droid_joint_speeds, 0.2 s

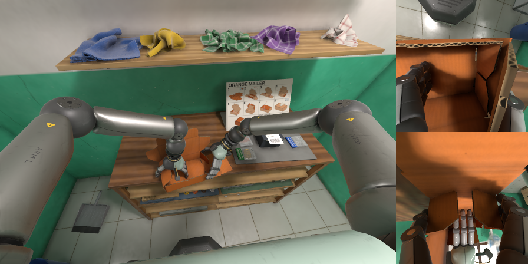R joints 84 36 -125 85 -23 34 -48, 505 -85 835, -19 68 -71, -96 -27 0, 126, tips 0 -71 145, 23 72 146, 0 76 144, -23 79 142. L joints 89 9 -118 91 -72 -2 88, 472 80 833, -2 19 -98, -10 98 19, 122, tips 0 71 145, 23 -69 147, 0 -69 146, -23 -69 147. Torso joints 782. Base. Head -7 48. Camera 131 -11 1507, 66 -8 -74, -12 -99 0

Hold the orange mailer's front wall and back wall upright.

[-0.04, 0.06, 0.06, 0.11, 0.03, -0.16, 0.11, 0.10, 0.000, -0.011, -0.001, 0.000, 0.000, 0.000, 0.000, 0.000, 0.000, 0.000, 0.000, 0.000, 0.00, 0.01, 0.00, 0.01, 0.00, 0.00, 0.00, 0.03, 0.000, 0.000, 0.000, 0.000, 0.000, 0.000, 0.000, 0.000, 0.000, 0.000, 0.000, 0.000, 0.000, 0.000, 0.000, 0.00, 0.00, 0.00]
